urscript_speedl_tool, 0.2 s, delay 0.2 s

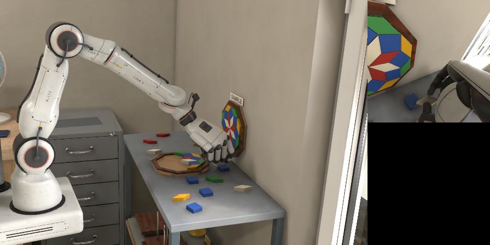R 144 572 1439, 21 94 28, 81 -1 -59, 9, tips 24 44 155, 25 84 157, 9 64 89, -14 61 79, -31 60 72. Base. Camera 618, 1 28 96, 100 -3 0

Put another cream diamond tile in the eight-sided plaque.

speedl(in_tool([0.004, -0.227, 0.002, 0.02, 0.02, -0.05]), a=5)
rq_move(255)
set_thumb([0.000, 0.000, 0.000])
set_index([0.000, 0.000, 0.000])
set_middle([0.000, 0.000, 0.000])
set_ring([0.000, 0.000, 0.000])
set_little([0.000, 0.000, 0.000])
set_base([0.000, 0.000, 0.00])
